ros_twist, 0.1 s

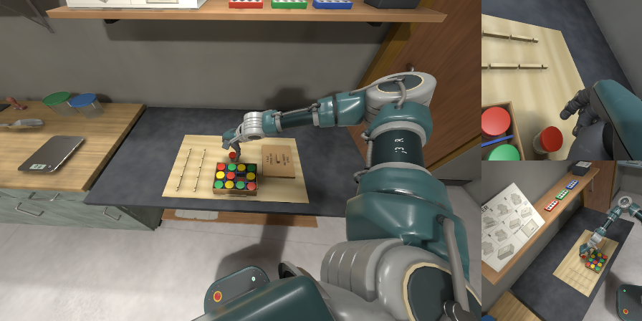R 565 -159 84, 0 0 -100, 93 37 0, 35, tips 15 12 125, 15 82 126, 7 44 74, -10 41 65, -22 40 58. Base. Head -21 52. Camera 124 -31 609, 57 -22 -79, -36 -93 0

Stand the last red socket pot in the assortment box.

twist: {linear: {x: 0.022, y: -0.009, z: -0.022}, angular: {x: 0.00, y: 0.00, z: 0.00}}
gripper: {position: 0.035}
thumb: {thumb_x: 0.000, thumb_y: 0.000, thumb_z: 0.000}
index: {index_x: 0.000, index_y: 0.000, index_z: 0.000}
middle: {middle_x: 0.000, middle_y: 0.000, middle_z: 0.000}
ring: {ring_x: 0.000, ring_y: 0.000, ring_z: 0.000}
little: {little_x: 0.000, little_y: 0.000, little_z: 0.000}
cmd_vel: {linear: {x: 0.000, y: 0.000}, angular: {z: 0.00}}
head: {pan: 0.00, tilt: 0.00}
